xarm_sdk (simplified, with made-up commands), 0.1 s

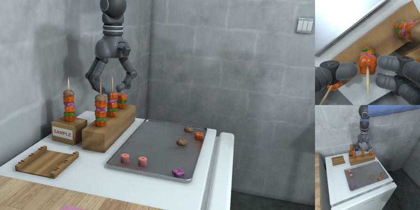R 853 -230 145, 0 0 -100, 75 66 0, 26, tips 0 -26 159, 15 23 160, -15 23 160. Base. Camera 625 708 419, 8 -95 -31, -99 -11 6
arm.set_servo_cartesian([853.1, -229.5, 145.3, -179.7, 0.1, 131.5])
arm.set_gripper_position(147)
arm.move_thumb(0.0, -26.0, 158.6)
arm.move_index(15.2, 22.7, 160.2)
arm.move_middle(-15.2, 22.9, 160.3)
base.move(0.0, 0.0, 0.0)

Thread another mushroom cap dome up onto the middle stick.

arm.set_servo_cartesian([853.0, -229.0, 172.7, -179.7, 0.1, 131.5])
arm.set_gripper_position(185)
arm.move_thumb(0.0, -28.0, 158.5)
arm.move_index(15.2, 27.4, 160.2)
arm.move_middle(-15.2, 27.6, 160.2)
